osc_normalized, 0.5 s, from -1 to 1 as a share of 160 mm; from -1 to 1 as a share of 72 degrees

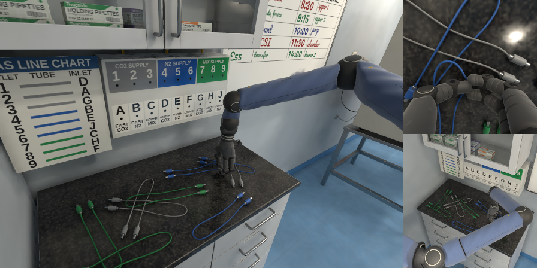R 773 -470 20, 1 2 -100, -85 52 0, 0, tips 0 -8 159, 15 5 160, -15 4 160. Base. Camera 412 258 644, 50 -73 -47, -80 -59 7

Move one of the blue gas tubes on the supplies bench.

[0.172, 0.085, 0.744, 0.243, -0.193, -0.140, 1.00, 0.000, 0.000, 0.000, 0.000, -0.007, -0.003, 0.000, 0.000, 0.000, 0.000, 0.000, 0.000]
